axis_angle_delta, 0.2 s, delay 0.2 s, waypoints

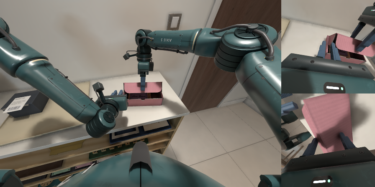R 513 -13 123, -20 1 -98, 98 -6 -21, 73. L 451 105 120, 95 -2 -31, 1 -100 10, 16. Base. Head 0 43. Camera 112 0 433, 73 0 -68, 0 -100 0

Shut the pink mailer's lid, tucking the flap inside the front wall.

right position: -0.2 -0.3 -0.8; rotation: -0.07 -0.77 0.63 7.1; gripper: 6.1
left position: 0.3 3.2 0.9; rotation: 0.00 0.98 0.18 8.6; gripper: 2.0
head: 0.1 0.0
